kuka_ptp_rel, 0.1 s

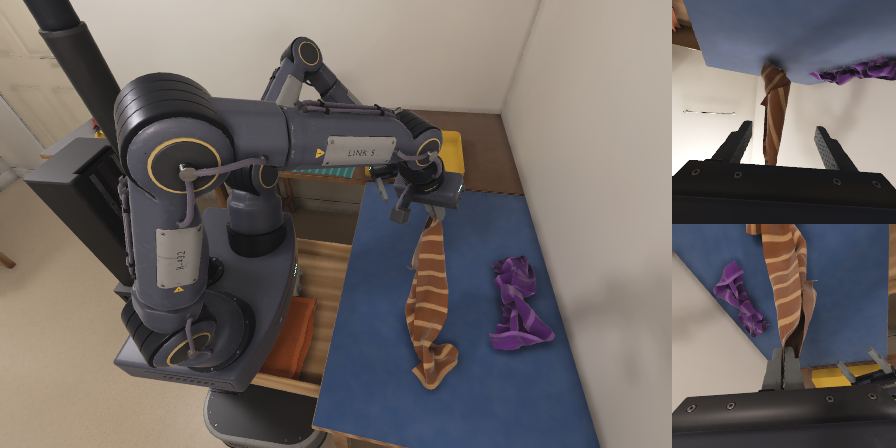R joints -50 35 -18 87 -7 45 150, 500 82 1132, 35 27 -90, -88 42 -22, 2. L joints 69 44 33 98 33 65 46, 438 304 984, 35 -89 -30, 93 37 0, 77. Torso joints 573. Base. Camera 382 -400 1589, -13 68 -72, 99 14 -5

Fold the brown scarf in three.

R: PTP_REL {A1 -0.55, A2 0.99, A3 0.00, A4 -0.85, A5 0.08, A6 0.06, A7 0.70}
R: GRIP(0.0)
